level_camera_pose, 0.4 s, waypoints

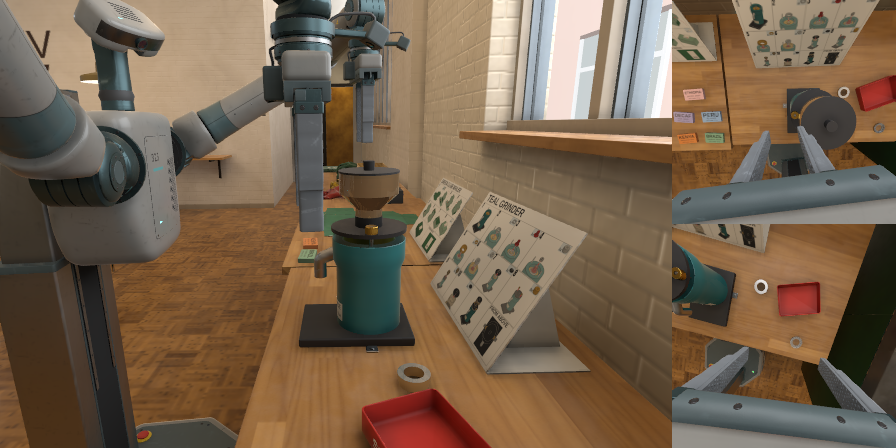R -35 97 477, 0 100 0, 12 0 -99, 128. L 64 31 932, 0 100 0, 13 0 -99, 50. Base. Camera 449, 0 24 97, 100 2 0
R491524369500600500512500401128 L516508483500600500513500401050 B500500500

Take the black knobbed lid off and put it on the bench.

L516508483500600500512500401050 B494467430
